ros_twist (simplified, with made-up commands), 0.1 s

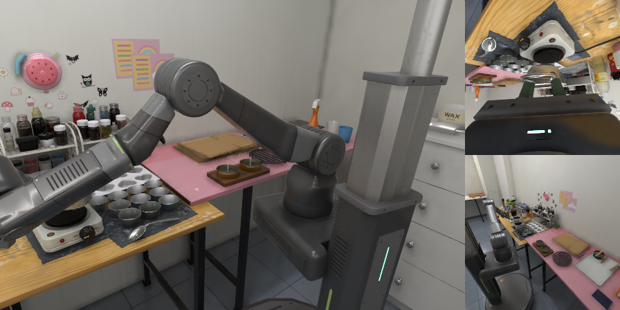R 180 665 913, 73 -25 -63, 32 95 0, 31. Base. Camera -545 560 1292, 84 -41 -36, -42 -90 5

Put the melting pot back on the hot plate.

twist: {linear: {x: 0.000, y: 0.010, z: -0.092}, angular: {x: 0.00, y: 0.00, z: 0.00}}
gripper: {position: 0.000}
cmd_vel: {linear: {x: 0.000, y: 0.000}, angular: {z: 0.00}}
